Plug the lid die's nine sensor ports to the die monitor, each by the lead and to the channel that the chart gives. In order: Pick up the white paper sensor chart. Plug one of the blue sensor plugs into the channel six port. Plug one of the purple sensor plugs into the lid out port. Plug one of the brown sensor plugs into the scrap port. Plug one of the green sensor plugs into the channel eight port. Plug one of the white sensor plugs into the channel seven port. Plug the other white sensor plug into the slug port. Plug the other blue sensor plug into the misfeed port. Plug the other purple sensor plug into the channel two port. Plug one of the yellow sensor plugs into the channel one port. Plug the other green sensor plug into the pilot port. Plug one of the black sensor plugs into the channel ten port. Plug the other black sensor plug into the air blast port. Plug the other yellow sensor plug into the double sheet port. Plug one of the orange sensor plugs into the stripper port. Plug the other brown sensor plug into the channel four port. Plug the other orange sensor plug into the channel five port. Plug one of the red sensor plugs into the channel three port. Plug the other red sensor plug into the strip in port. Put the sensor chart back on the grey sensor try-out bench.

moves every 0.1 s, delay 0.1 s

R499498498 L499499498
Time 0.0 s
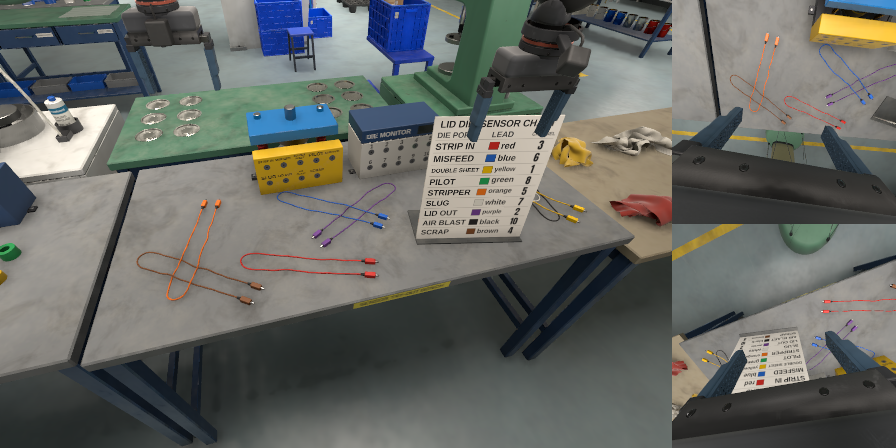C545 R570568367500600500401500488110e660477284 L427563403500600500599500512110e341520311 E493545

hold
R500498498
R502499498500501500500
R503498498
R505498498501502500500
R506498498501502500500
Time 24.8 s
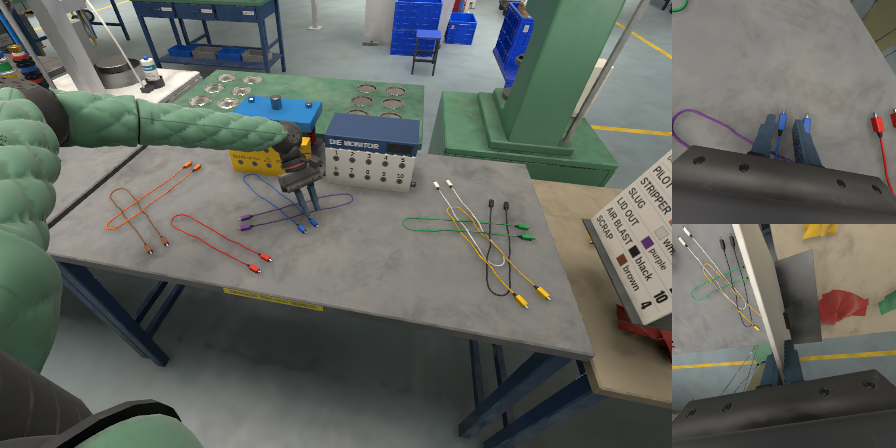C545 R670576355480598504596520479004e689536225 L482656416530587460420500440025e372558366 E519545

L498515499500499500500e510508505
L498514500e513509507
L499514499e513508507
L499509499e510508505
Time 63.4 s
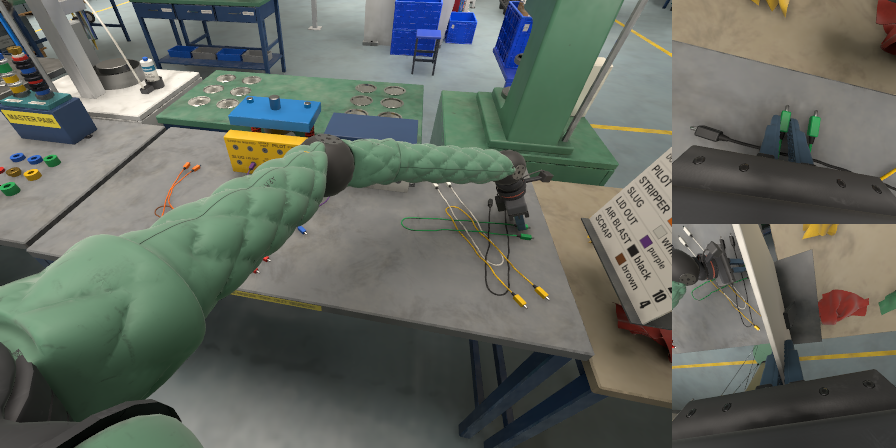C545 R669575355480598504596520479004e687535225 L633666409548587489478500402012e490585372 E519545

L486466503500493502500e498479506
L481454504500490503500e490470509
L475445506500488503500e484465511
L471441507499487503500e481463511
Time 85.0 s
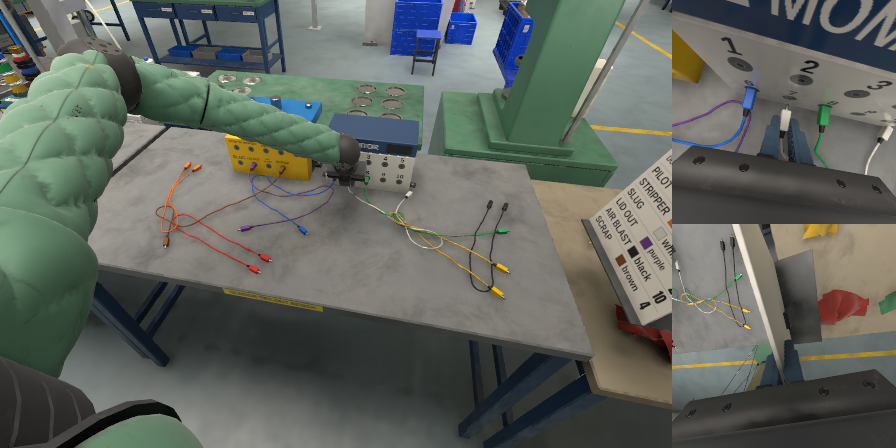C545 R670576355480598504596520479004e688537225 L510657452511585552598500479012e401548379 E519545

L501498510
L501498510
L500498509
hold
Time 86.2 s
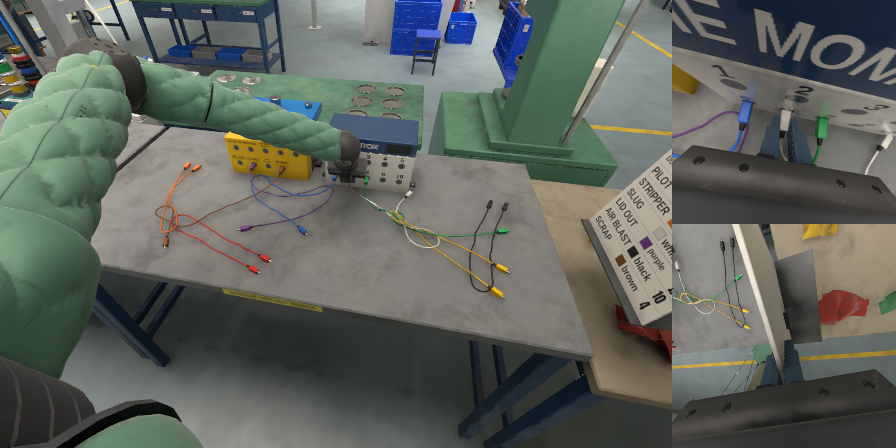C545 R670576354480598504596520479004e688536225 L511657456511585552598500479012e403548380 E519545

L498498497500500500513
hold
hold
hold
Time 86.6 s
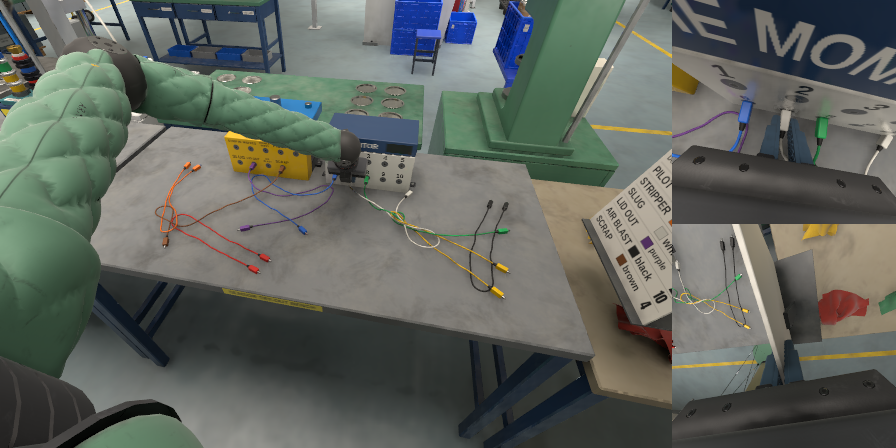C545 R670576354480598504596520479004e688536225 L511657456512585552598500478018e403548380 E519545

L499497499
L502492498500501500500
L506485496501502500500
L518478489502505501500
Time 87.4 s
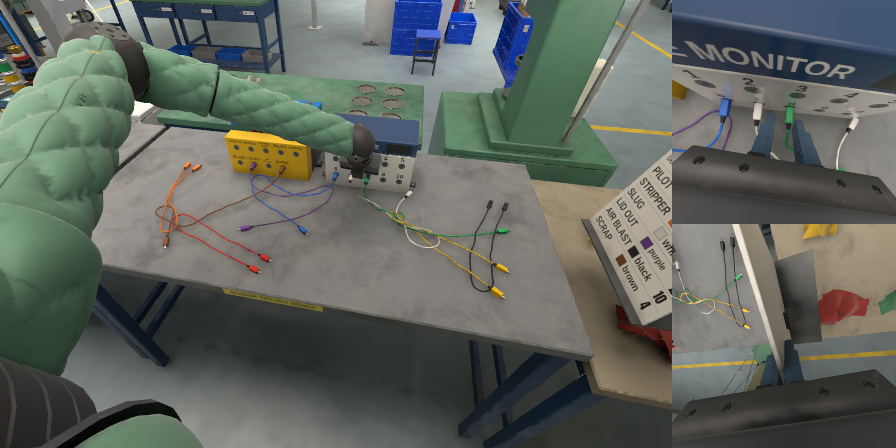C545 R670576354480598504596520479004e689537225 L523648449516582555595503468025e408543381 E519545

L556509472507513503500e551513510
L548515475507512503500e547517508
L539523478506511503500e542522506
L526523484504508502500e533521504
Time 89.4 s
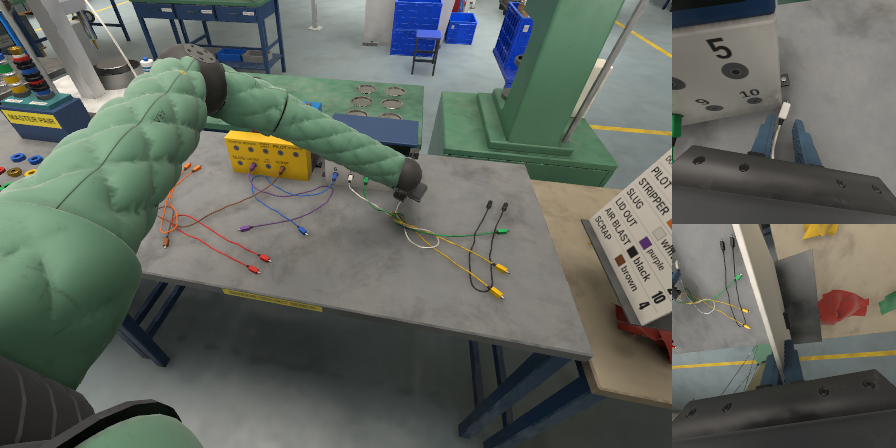C545 R669576355480598504596520479004e688536225 L556660442526576560582515445025e435552385 E519545

hold
L500500502499498497500
L502501506497497494500
L503503508496496492500
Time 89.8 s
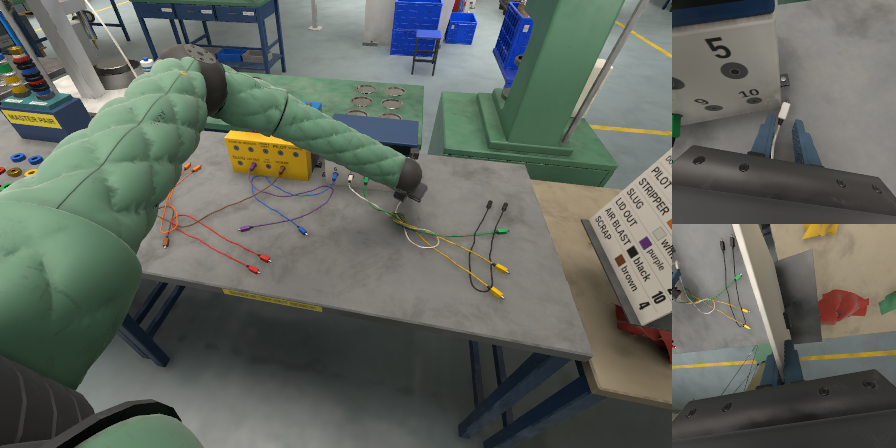C545 R669576355480598504596520479004e688536225 L556661443526576560583514446025e435552385 E519545

L503504508496496492500
L502506506497497494500
L501506504497498495500e509512500
L500507502e510512500
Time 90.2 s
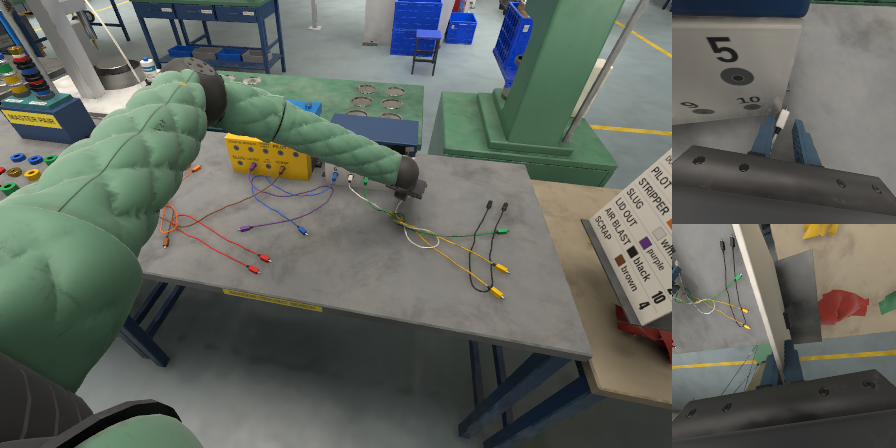C545 R669576355480598504596520479004e688536225 L558663446531576557586503450025e433557385 E519545

L499507500e511511500
L499505499e511510500
Le510506500
hold
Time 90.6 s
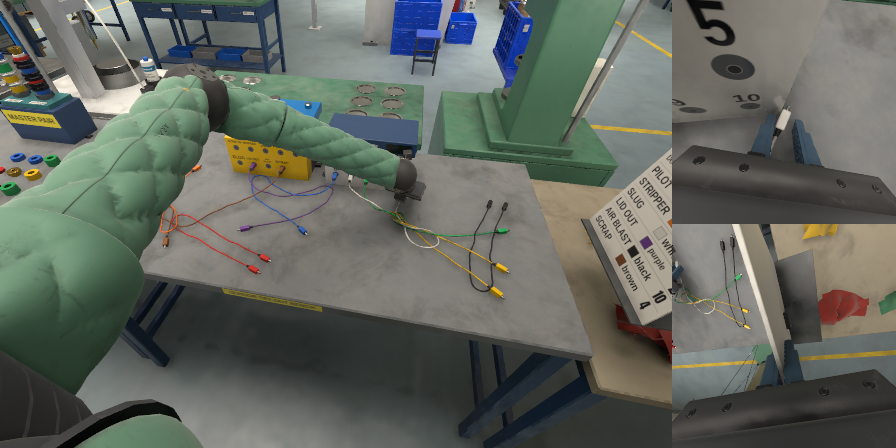C545 R669576354480598504596520479004e688536225 L558666447532577556587500450025e434559385 E519545

L498498499500499500497
hold
hold
L499498499500500500497
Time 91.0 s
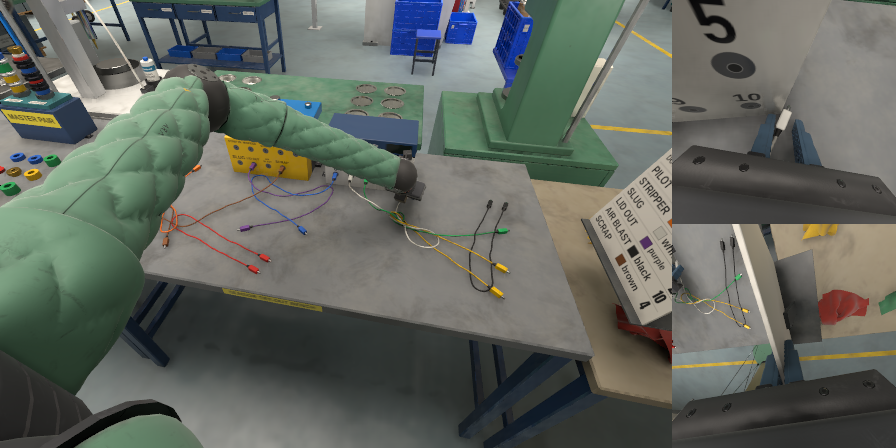C545 R669576354480598504596520479004e688536225 L558666447531577556587500451022e434559385 E519545

hold
L499498499500500500497
hold
L498499499500500500497
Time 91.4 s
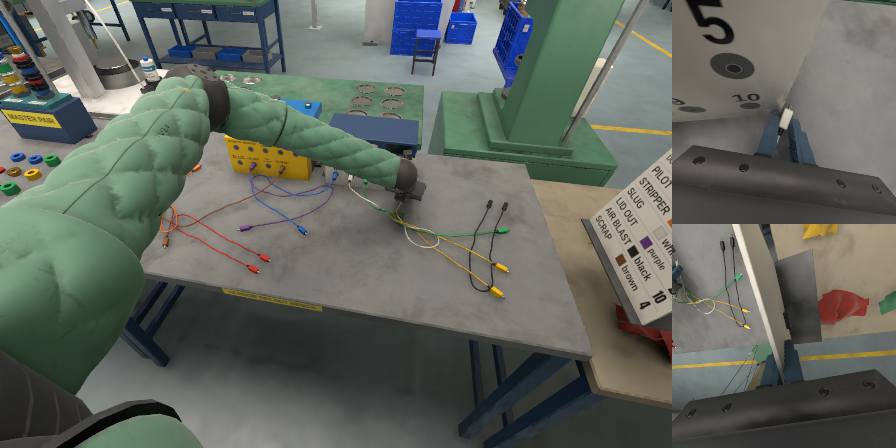C545 R669576354480598504596520479004e688536225 L558666447531577556587500451016e434559385 E519545

hold
L498499499500500499497
hold
hold
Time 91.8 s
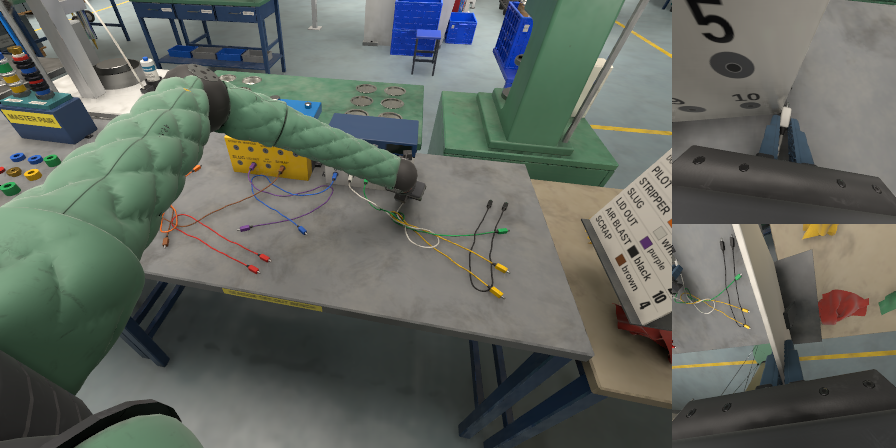C545 R669576354480598504596520479004e688536225 L558666447532577556587500451013e434560385 E519545

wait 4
L498498499
hold
hold
L496498496501500500494
L494498493501500500494
L492498489500500500494
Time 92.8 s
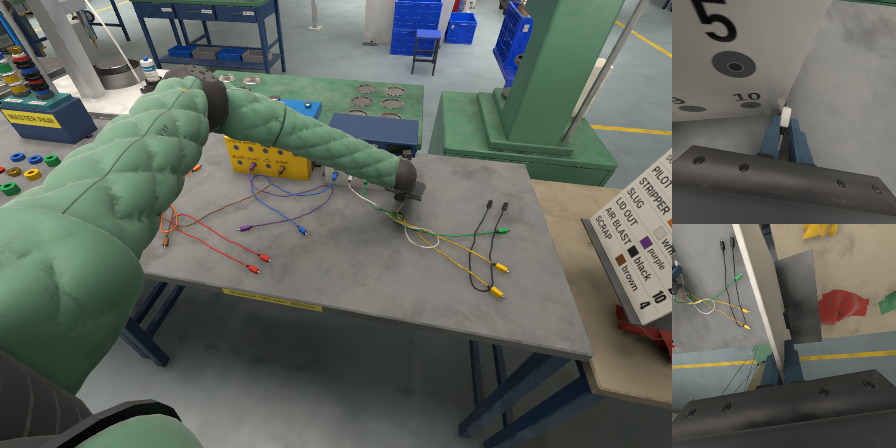C545 R669576354480598504596520479004e688536225 L558666446532576556587500451013e433560385 E519545

L491497487e501501500
L491492491500500500500e501495500
L491483497
L487468501500499500500
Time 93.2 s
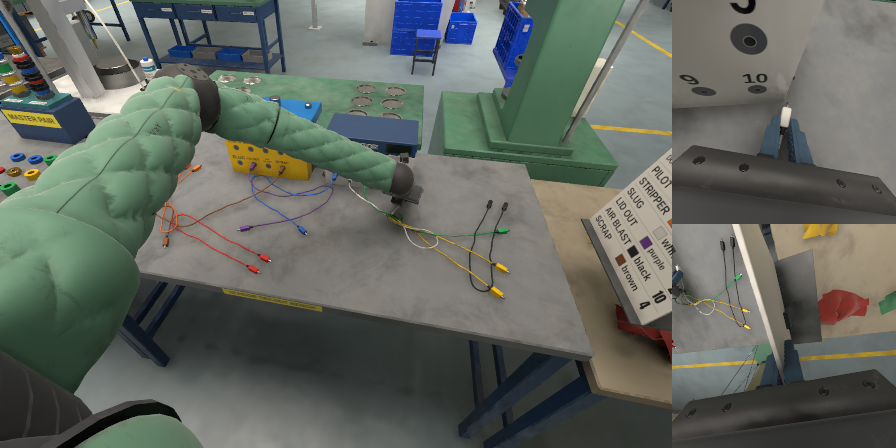C545 R669576354480598504596520479004e688536225 L555665442532576556587500451012e430559385 E519545

Re498501511 L482455502499498500500e487476499
L476444502499498500500e480468497
L471441502500498500500e477464495
L467440502500497500500e474465493
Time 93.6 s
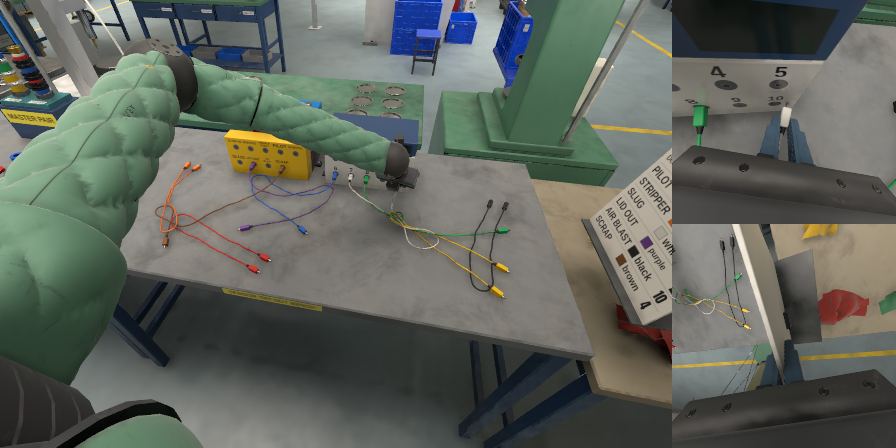C545 R669576354480598504596520479004e688536225 L548649443531577557588500453012e421548384 E519545

L464445502e472470491
L458447504499497500500e468474489
L453452505500497500500e465477487
L449458505500497500500e463482485
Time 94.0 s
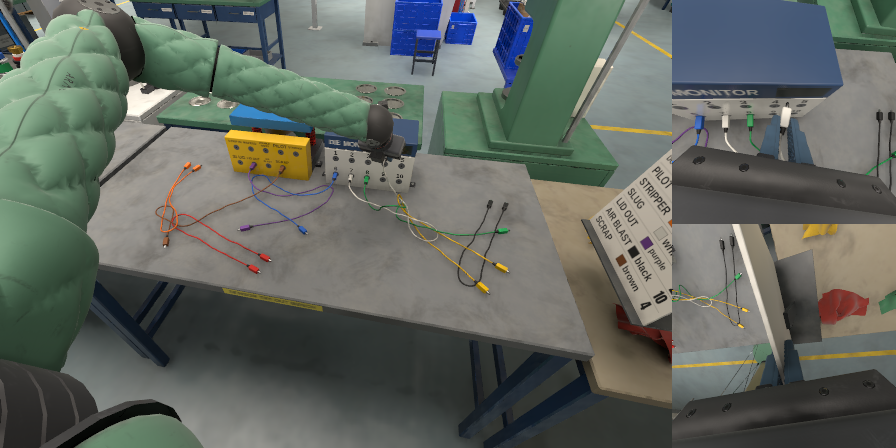C545 R669576355480598504596520479004e688536225 L534626445529577558590499456012e405533379 E519545

L445464504500497500500e461487483
L440470505499497500500e459491481
L437477506500497500500e459496480
L435487508500496500500e460503480
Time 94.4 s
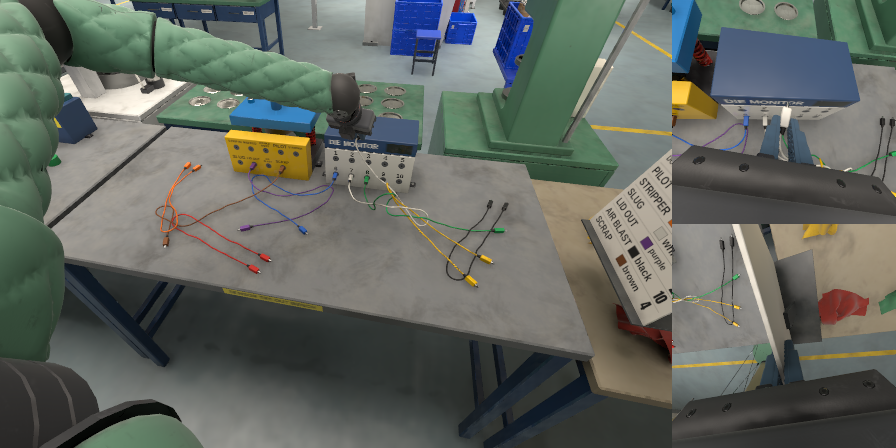C545 R670576355480598504596520479004e688536225 L513611447527577559591499460012e386526371 E519545

L436496509500496500500e464508481
L436505511500497500500e466511481
L437510511500497500500e469513482
L437515511500497500500e470519482
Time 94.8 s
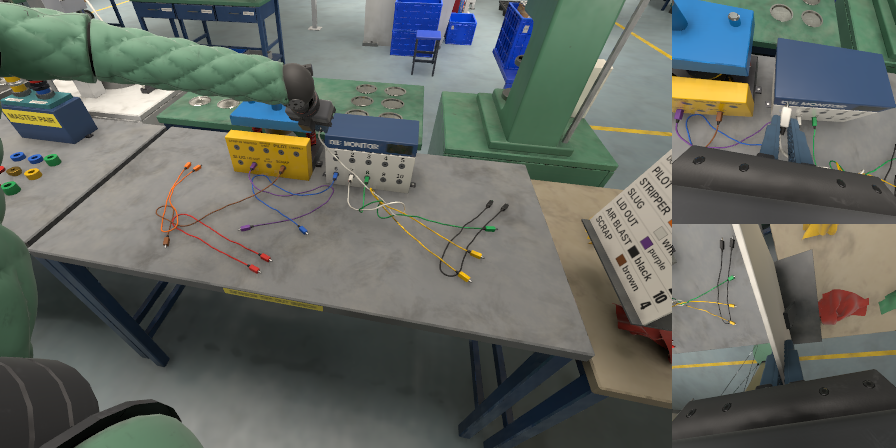C545 R670576355480598504596520479004e689536226 L487609451524576560593499464012e367528361 E519545

L438519511500497500500e470530482
L438525511500497500500e474529483
L441526511501497500500e481520486
L441529512501496500500e485515488
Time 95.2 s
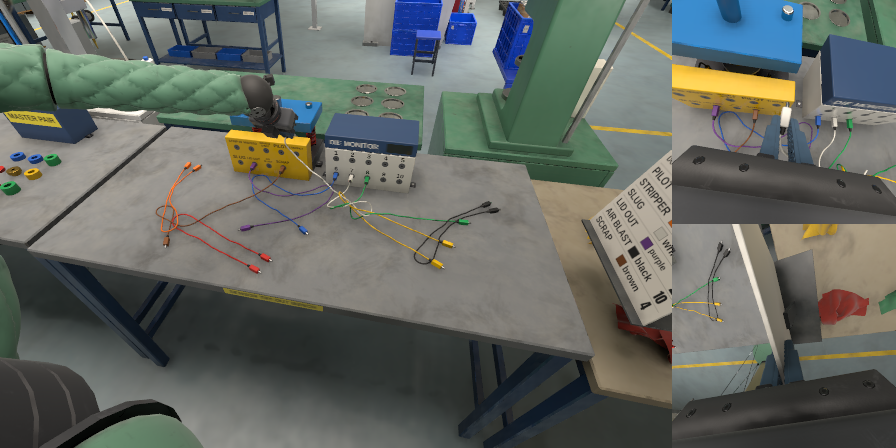C545 R670576355480598504596520479004e689536226 L463617456521577560595499468012e352538351 E519545

L445530512e489514491
L445534513500497500500e492514494
Re499501510 L446534513500497500500e495513496
L447536514501496500500e499513500
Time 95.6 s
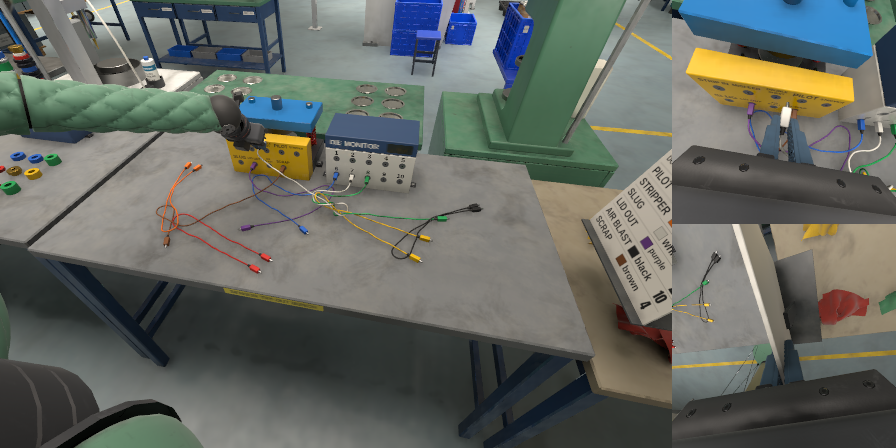C545 R670576355480598504596520479004e689536226 L440631462519576562596499472012e344544344 E519545

L449538515501497500500e502515503
L457538516501497500500e507512508
L467536515501497501500
L480529512e513514515
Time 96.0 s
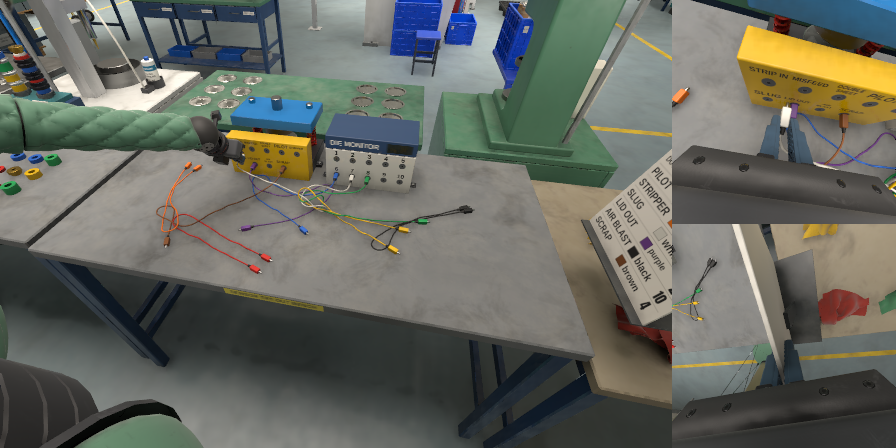C545 R670576355480598504596520479004e689537226 L420646469516576563597499476012e342549342 E519545

Re499500510 L491520507500499501500e512516513
L497509502500499501500e510512511
Re498498510 Le509507507
hold
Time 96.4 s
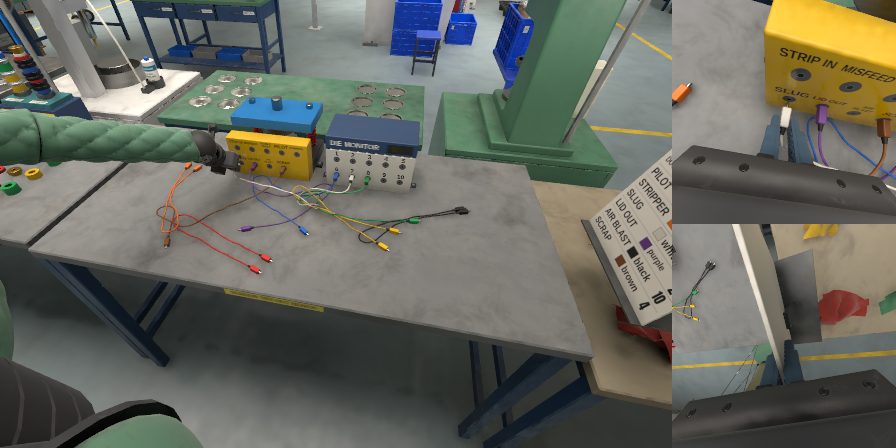C545 R670576355480598504596520479004e689537225 L415657473514576563598500478012e344554344 E519544

hold
L499499499
hold
L500499500
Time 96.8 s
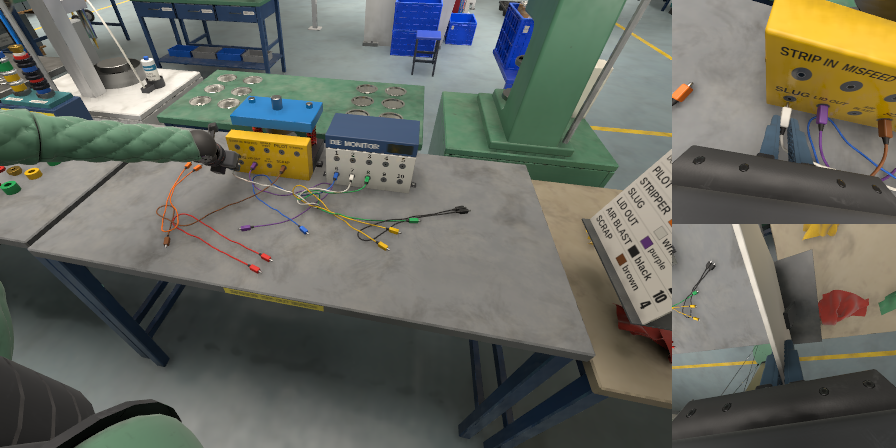C545 R670576355480598504596520479004e689536226 L415656473513576564598501479012e344554344 E519545

L501499499
hold
hold
hold
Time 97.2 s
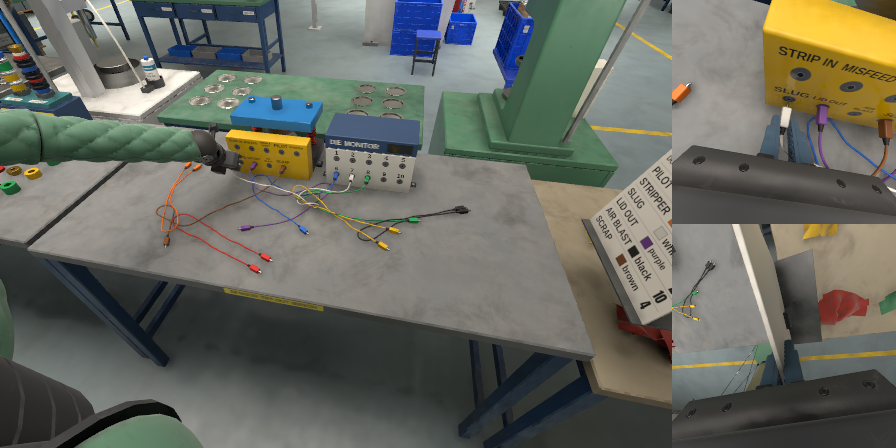C545 R670576355480598504596520479004e689536225 L415656473513576564598501479012e344554344 E519545

hold
L500499500
L501500501500500499500
L501500502
L500499502
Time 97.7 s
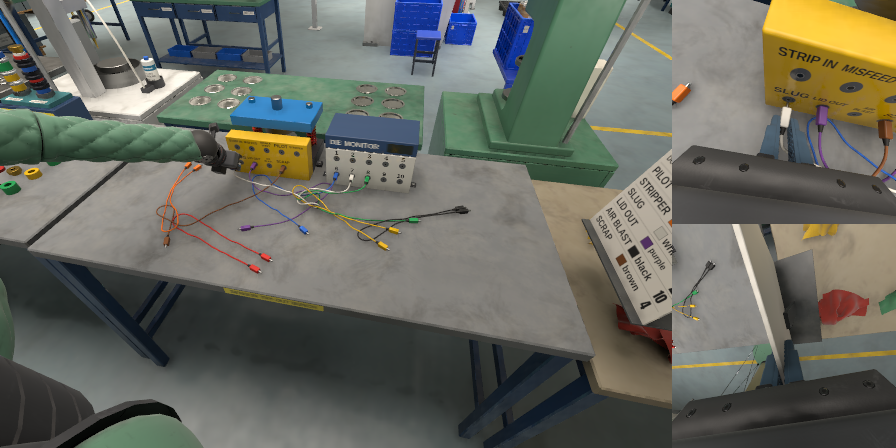C545 R670576355480598504596520479004e689536226 L415656473514576564598500479012e344555344 E519545

L501498504
L502498507
L502499510
L502498512501500500500
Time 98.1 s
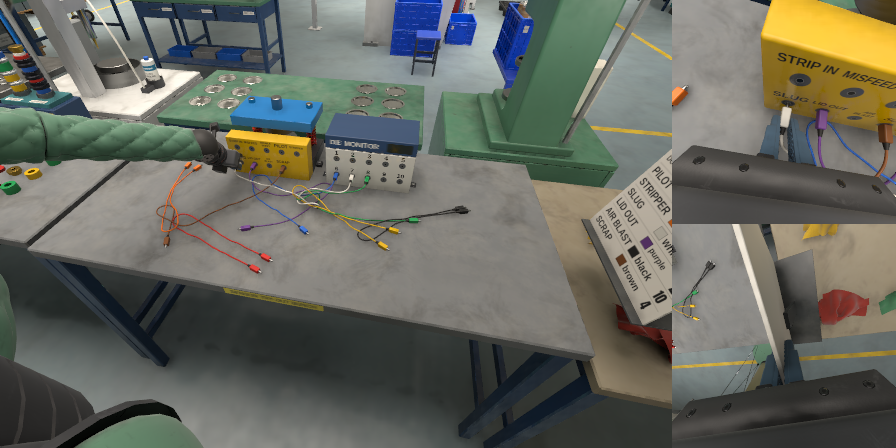C545 R670576355480598504596520479004e689536226 L416656475514576563598500479012e346555346 E519545

L502499510
hold
hold
hold
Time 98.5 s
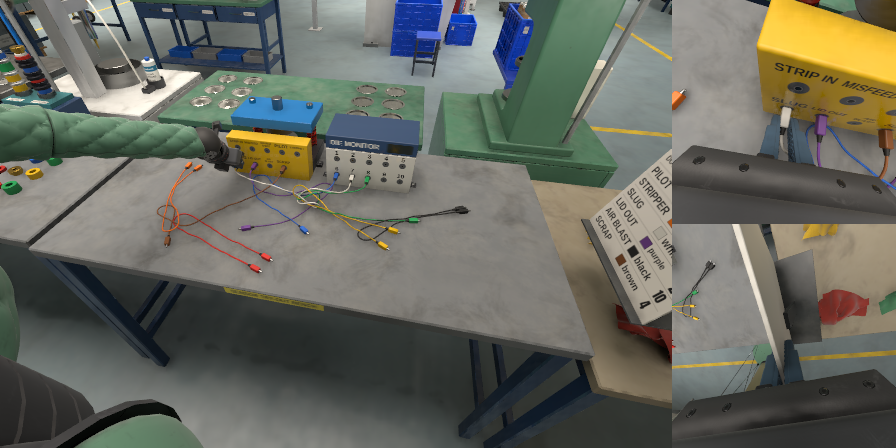C545 R671576355480598504596520479004e689536227 L416656477514577563598500479012e347555348 E519545

L499499501
L499499498
L499499497
hold
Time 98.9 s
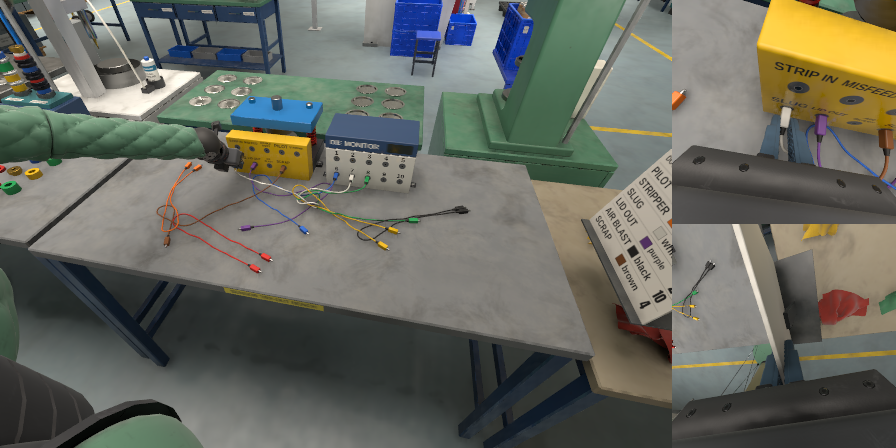C545 R671576355480598504596520479004e689536226 L416656477514576564598500479012e347555347 E519545

hold
L500498498500500500513
hold
hold
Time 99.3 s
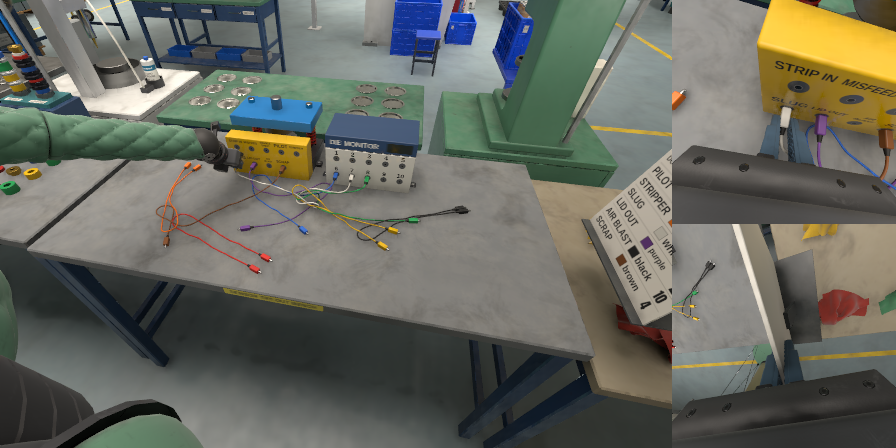C545 R670576355480598504596520479004e689536225 L416656476514576564598500479012e346555346 E519545

hold
hold
hold
L501496497499502501500
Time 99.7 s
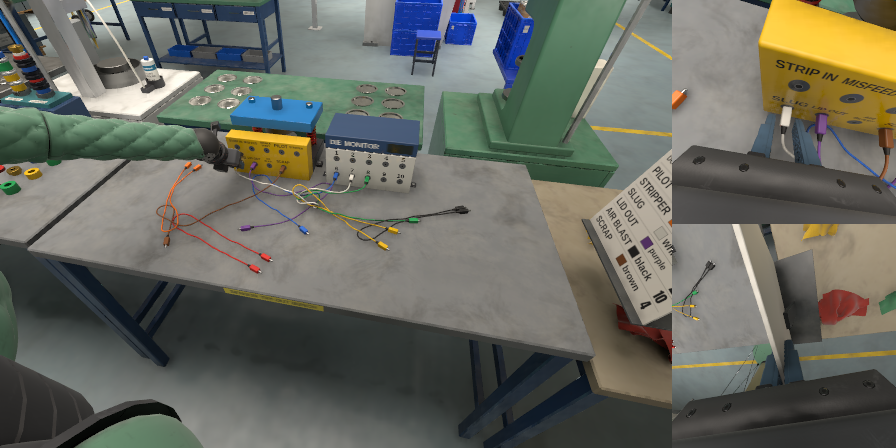C545 R670576355480598504596520479004e689536226 L416656476514576564598500479025e346555346 E519545

L502489494498504502500
L508482487496510506500
L516476477493517510500e502490502
L527478467491525513500
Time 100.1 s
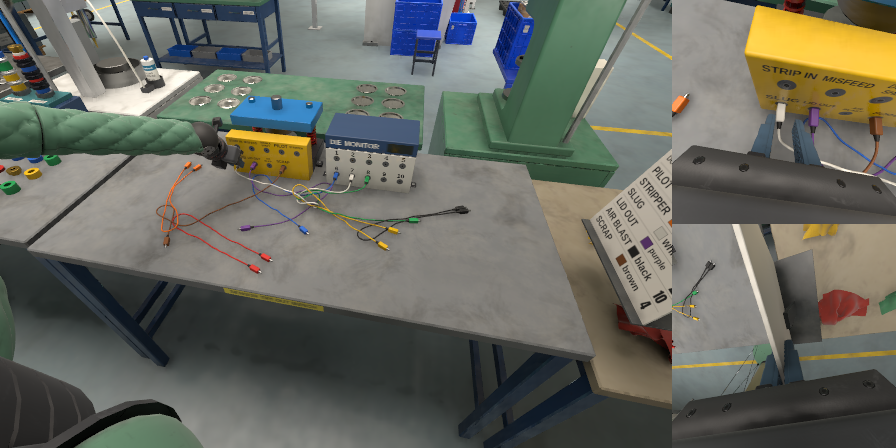C545 R670576355480598504596520479004e689536225 L418652473515579559595505469025e345553345 E519545

L533485460489532515500
L537493457489535515500
L539497456488538513500
L538500456489538510500e516496516
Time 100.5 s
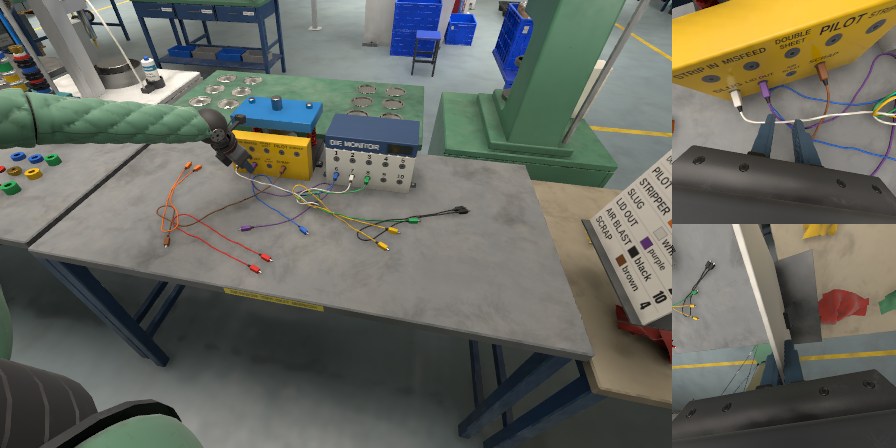C545 R670576355480598504596520479004e689536226 L432647457520590539570515430025e345549345 E519545

L538501456489539507500e518495517
L538501455490539505500
L538501455490540502500
L539500456491540499500
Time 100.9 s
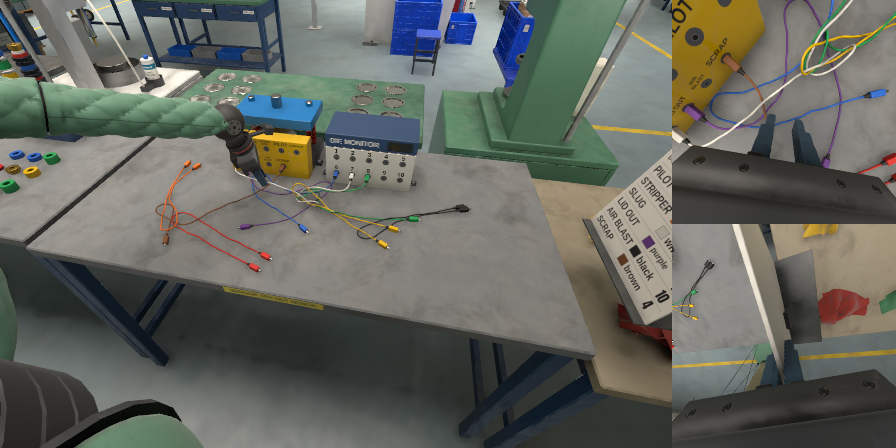C545 R670575355480598504596520479004e689536226 L447646439525596513521508403025e348545348 E519545

L538502456491540497500e522506521
L538504455492539494500e522507520
Re499501511 L538507456492539491500e526511520
L534516458493538489500e525519522
